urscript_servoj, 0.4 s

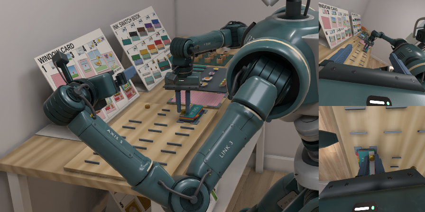R joints 73 43 -79 119 -101 95 -29, 383 -146 54, 0 0 -100, 98 21 0, 17. L joints 27 45 21 96 -48 100 -25, 390 317 311, 8 -99 -7, -94 -10 33, 110. Torso joints 329. Base. Camera -123 1216 652, 37 -85 -37, -92 -38 -5
servoj([1.2744, 0.7566, -1.3760, 2.0738, -1.7694, 1.6635, -0.4985]) # right
rq_move(216) # right
servoj([0.4724, 0.7915, 0.3708, 1.6722, -0.8374, 1.7516, -0.4379]) # left
rq_move(0) # left
set_torso([0.329])
set_base([0.000, 0.000, 0.0000])

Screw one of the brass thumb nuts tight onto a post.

servoj([1.2271, 0.7461, -1.3282, 2.0677, -1.7908, 1.6944, 0.3886]) # right
rq_move(237) # right
servoj([0.4695, 0.7901, 0.3714, 1.6715, -0.8386, 1.7526, -0.4408]) # left
set_torso([0.331])
set_base([0.000, 0.000, 0.0001])
